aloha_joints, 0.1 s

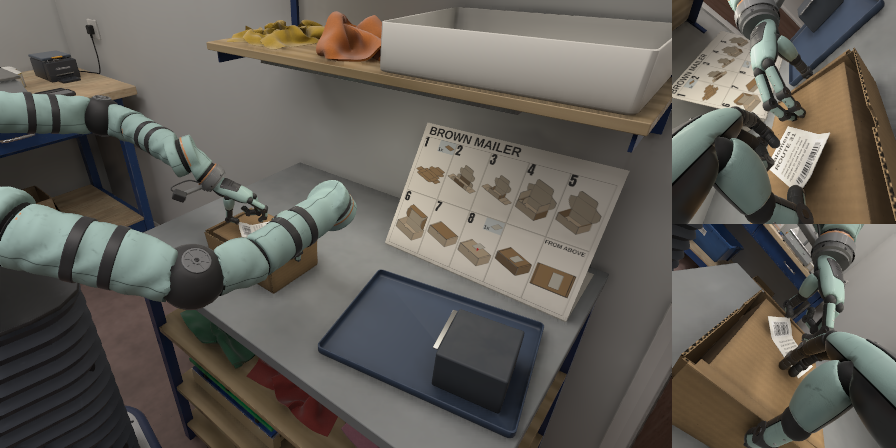R joints 56 47 -34 60 142 -100 -52, 559 -229 871, -1 24 -97, -7 97 24, 64, tips 12 -1 104, 17 75 105, 3 77 104. L joints 83 23 -76 86 57 -57 61, 535 -122 885, 17 -8 -98, -67 73 -17, 29, tips 12 -11 90, 13 -69 92, 5 -36 62. Torso joints 226. Base. Camera 138 -919 1415, 54 66 -52, 77 -63 -1
[1.443, 0.396, -1.326, 1.497, 0.994, -0.999, 1.067, 0.36, 0.012, -0.011, 0.090, 0.013, -0.069, 0.092, 0.005, -0.036, 0.062, 0.983, 0.819, -0.590, 1.051, 2.471, -1.753, -0.910, 0.80, 0.012, -0.001, 0.104, 0.017, 0.075, 0.105, 0.003, 0.077, 0.104, 0.226, 0.000, 0.000, 0.000]

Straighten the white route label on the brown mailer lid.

[1.431, 0.365, -1.301, 1.494, 0.938, -1.129, 1.253, 0.34, 0.012, -0.012, 0.090, 0.013, -0.069, 0.091, 0.005, -0.036, 0.063, 0.985, 0.814, -0.598, 1.045, 2.461, -1.753, -0.908, 0.76, 0.013, 0.002, 0.104, 0.017, 0.076, 0.105, 0.003, 0.076, 0.105, 0.225, 0.000, 0.000, 0.000]
